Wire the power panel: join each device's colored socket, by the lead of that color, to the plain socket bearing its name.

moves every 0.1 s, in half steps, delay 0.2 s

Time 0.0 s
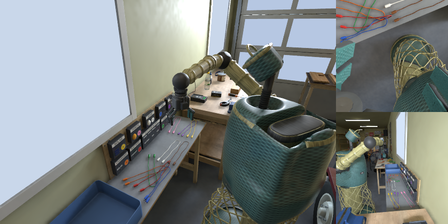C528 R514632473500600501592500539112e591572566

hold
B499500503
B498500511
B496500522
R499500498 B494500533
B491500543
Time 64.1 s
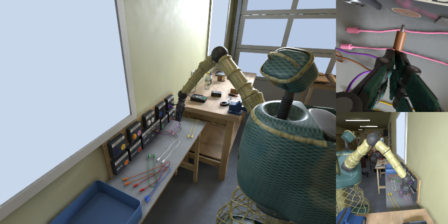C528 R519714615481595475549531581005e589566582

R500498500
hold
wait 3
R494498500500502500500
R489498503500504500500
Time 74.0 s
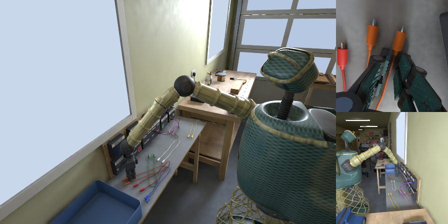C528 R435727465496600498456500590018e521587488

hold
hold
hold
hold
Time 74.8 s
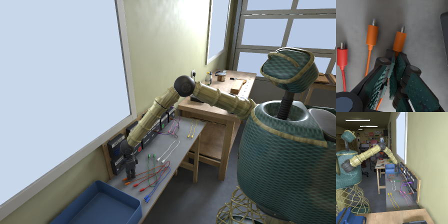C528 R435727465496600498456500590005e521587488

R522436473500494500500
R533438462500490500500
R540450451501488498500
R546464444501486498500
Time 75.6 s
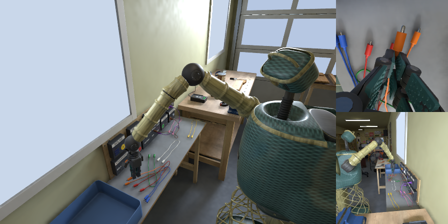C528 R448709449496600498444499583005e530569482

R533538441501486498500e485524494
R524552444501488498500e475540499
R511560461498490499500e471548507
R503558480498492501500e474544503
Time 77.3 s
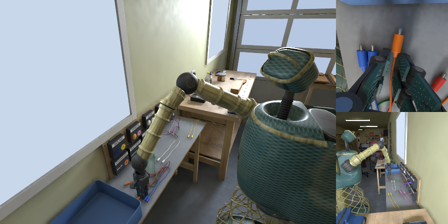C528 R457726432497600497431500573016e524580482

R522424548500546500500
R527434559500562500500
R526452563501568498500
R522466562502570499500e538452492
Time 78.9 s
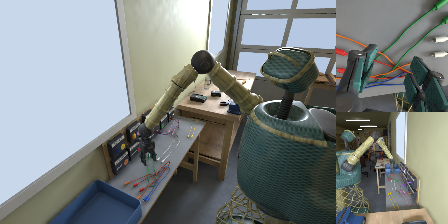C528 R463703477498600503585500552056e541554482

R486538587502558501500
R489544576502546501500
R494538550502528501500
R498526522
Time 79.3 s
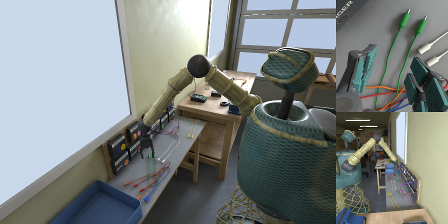C528 R460709496500600504600500505056e537560484

R500514506500502500500
hold
hold
R501498498
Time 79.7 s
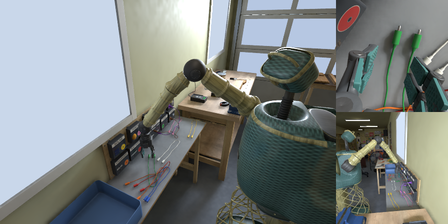C528 R459716503500600504600500492056e533565486

hold
hold
hold
R501500498
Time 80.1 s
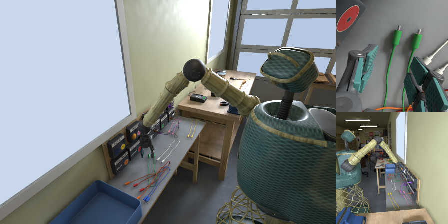C528 R459716503500600504600500492056e533565486

hold
hold
hold
R498516499502498501462
R498532499
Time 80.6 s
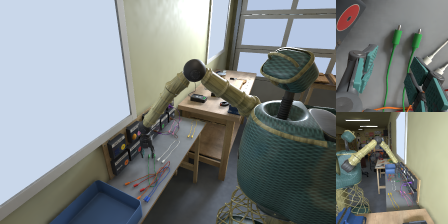C528 R459716503500600504600500493056e533565486

R500540500500498500500
R500538500500496500500
R500530500
R500522500
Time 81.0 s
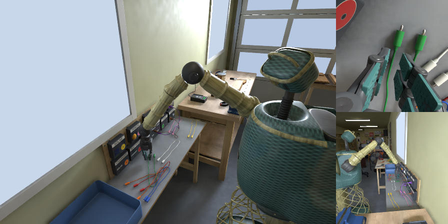C528 R459721503500600504600500494018e530569486

R500516500
R500512500
hold
R502504501
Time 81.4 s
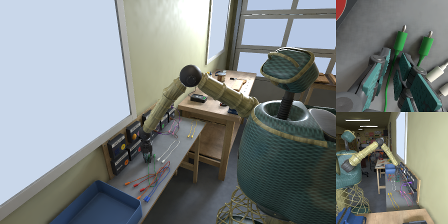C528 R459727503500600504600500495018e528572486

hold
R500504500501500498482
hold
hold
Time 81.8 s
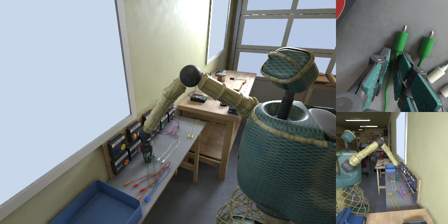C528 R459727503500600504600501495018e528572487

hold
R502502501
hold
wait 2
R502494501
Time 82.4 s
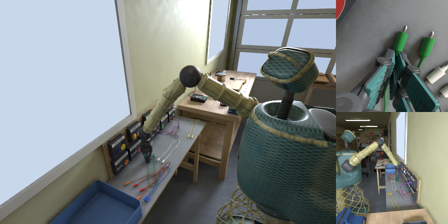C528 R459727503500600504600500495005e528573487

R501482498
R500460494500496500500
R499444487500488500500
R499436475500472500500e529458506
R496440462500454500500
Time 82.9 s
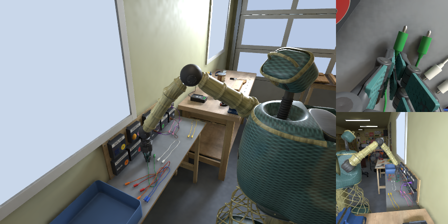C528 R459723503500600504600500496005e530570486

R494454453498442499500
R492468448498436499500
R489482449500434500500
R489490451500434500500
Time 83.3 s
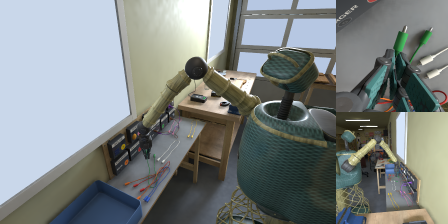C528 R458711495499600504596500527005e535562487

R487496455498434499500
R486498461498434501500
R483502464498434501500
R480508466498434501500
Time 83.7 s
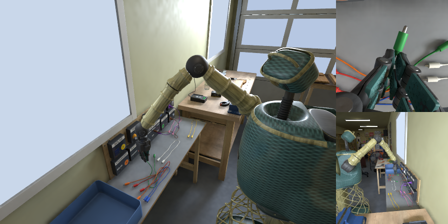C528 R456708485498600504572499569005e536561490

R476518466498434499500e478534542
R471528469500434500500e473542538
R470540473499438502500
R471548476498442501500
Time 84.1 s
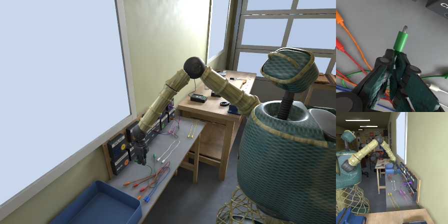C528 R452710477496600501530500595005e533566498

R477554479499454502500
R482552489499468502500
R491540493500482500500
R499524498500494500518
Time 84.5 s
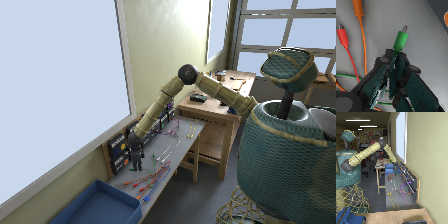C528 R445720472496600500488500599005e526577504

R501510498
R501502498
hold
hold
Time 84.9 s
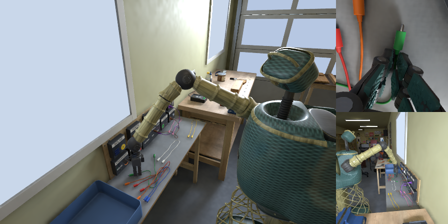C528 R444726471496600499481500598019e523583504

hold
R500488500500500500532
R499470498
R494444492500494500500
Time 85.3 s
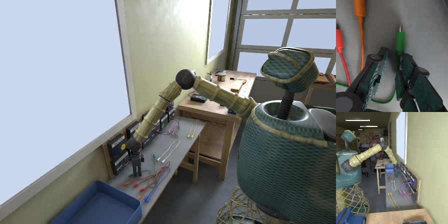C528 R444726471496600499481500598024e523583504

R486428482500488500500
R465438455500478500500e504494495
R447466427500472500500e483528479
R445496421500474500500
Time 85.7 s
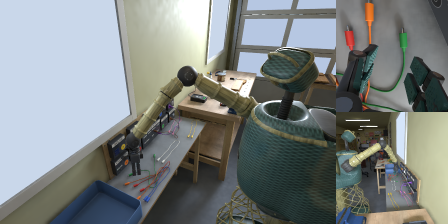C528 R443716470496600499476500597056e526577504

R453510429500478500500
R472520457499486502500
R488522484
R497518497
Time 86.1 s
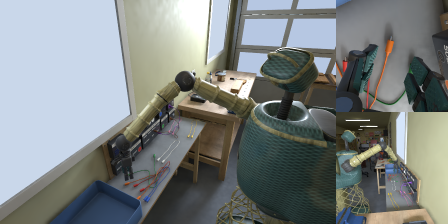C528 R432712454497600499459500591056e522585498

hold
R501500498500500500500
R502498501
R502500501500500500466
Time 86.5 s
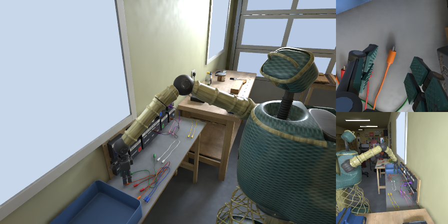C528 R430716452496600498457500590056e520588496

R507504504
R513506506
R516508509500502500500
R517512507
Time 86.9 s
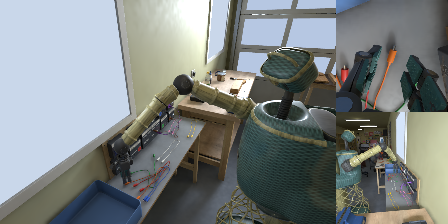C528 R431716452496600498457500590033e520588496

R517518507
R517524507
R517530507500502500500
R513532506
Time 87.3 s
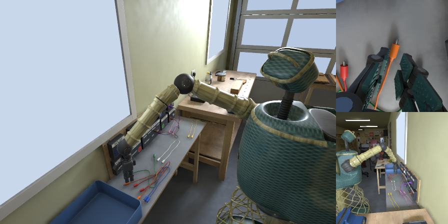C528 R434719454496600498457500590022e521587497

R508526502
R504520501
R502512501
R502506501
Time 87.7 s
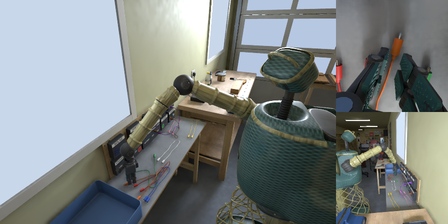C528 R437725455496600498458500591022e520589497

R509502505
R517500507
R511498505
hold
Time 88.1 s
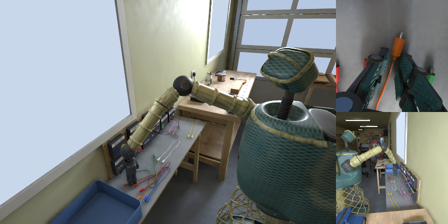C528 R438727456496600498458500591022e520589497

R500500500
hold
hold
hold
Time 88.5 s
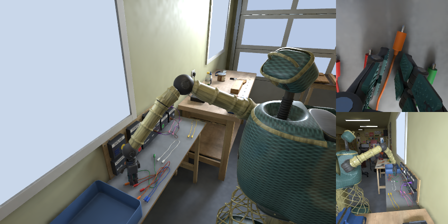C528 R439727456496600498458500591022e520588498

R502498501
R502500501
R502502501
R501506498500500500478
hold
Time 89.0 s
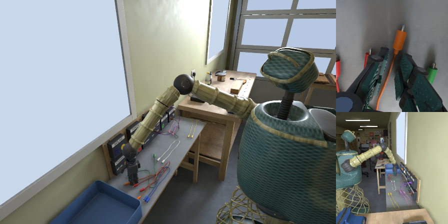C528 R440727457496600498458500591022e520588498

hold
R500502500
hold
hold
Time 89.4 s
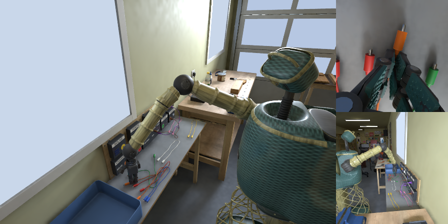C528 R440727456496600498458500591005e520588497

R502490501
R501474502500502500500e507486512
R505450505500506500500
R511432513502514501500
R521428531506528502500
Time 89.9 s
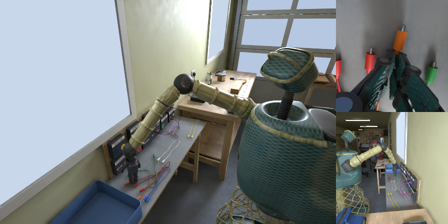C528 R440725457496600498459500591005e521587499

R533436546510542501500
R538454558512552501500
R540474565513556499500
R537492568513558497500
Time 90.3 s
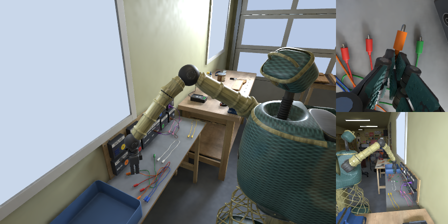C528 R444711463495600503477496597005e528573497

R535502570515558498500
R533512569516556496500
R526518570514552495500e496506478
R512528563510542494500
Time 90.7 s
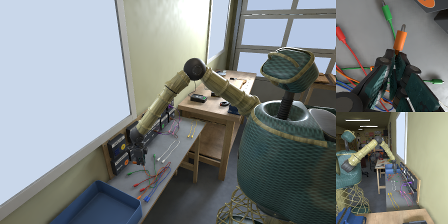C528 R452708477498599513519487597005e534564488

R495532555505530495500e479532517
R487526538502516499500e480530528
R484514520502506501500e488520530
R491504510
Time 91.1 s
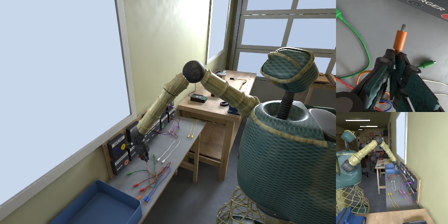C528 R455713491507598519548480585005e531568487

R498502501
hold
hold
R496500499
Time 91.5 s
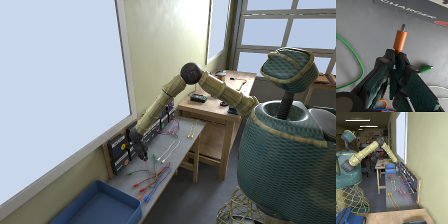C528 R453715494507598520551479584005e529571491

R490502499501500502500
R488502499
R492500500
R491500502
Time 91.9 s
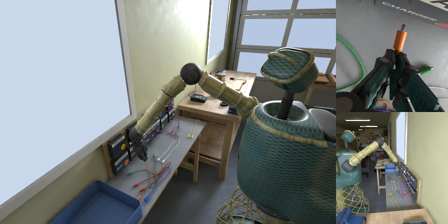C528 R452715494507598520551479584005e529571490

R490500506
R488500507
R488500505
R488500505
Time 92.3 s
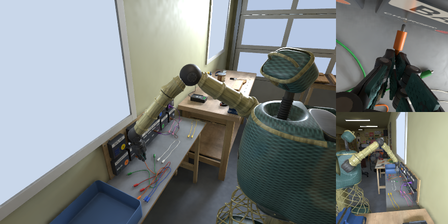C528 R450715494506598521551479584005e528572490

R488502505
R486502506501500504500
R485500508
R483498510503498505500
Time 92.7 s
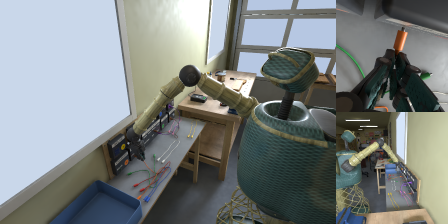C528 R448716495507598520551479583005e527574491

R480500511504498507500
R485500510
hold
hold
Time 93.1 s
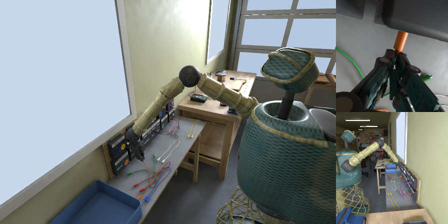C528 R447716495505598521551479583005e527574490

R493498502500500500500
R501498498499500498500
R503498497
R503498497498500499510
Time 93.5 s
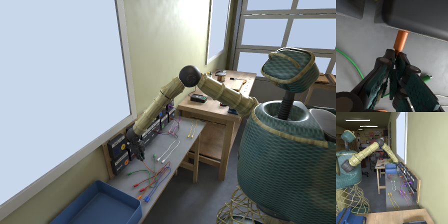C528 R447716495505598521551479583005e527574491

R502498499
R499500502
hold
R500500500
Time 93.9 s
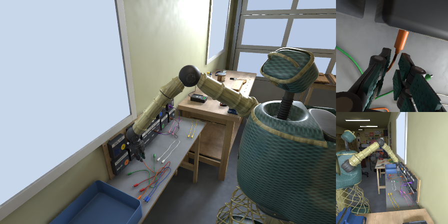C528 R447716495506598520551480583016e527574491

hold
hold
R506490493
R511480482500498500500
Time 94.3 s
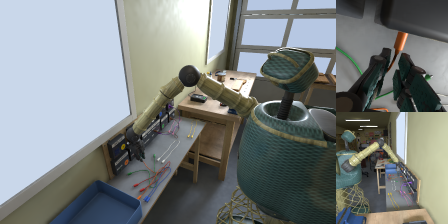C528 R447716495506598520551480583016e527574491

R519472462498486501500
R526472443495470503540
R524482430491454504500e522468510
R519494422487440503500e513482527
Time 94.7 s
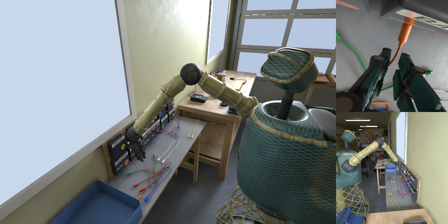C528 R450712491505598520548480586016e530570490

R512502425485434500500e506494539
R509504428485434500500e499504549
R504502426486434498500
R501504428486436498500
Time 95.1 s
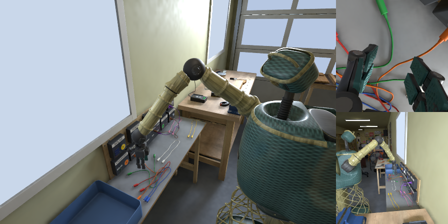C528 R454710476497599512510488599056e533565493

R496510431488444497500
R497516435491456495500
R498520456492476498500
R499522481496492499500
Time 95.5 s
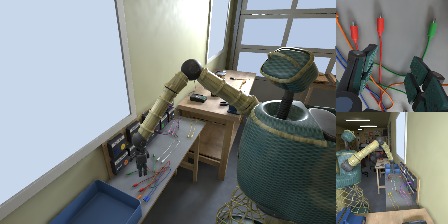C528 R454712460495600502464497593056e531570502

R501514496
R500506500500500500500
hold
hold
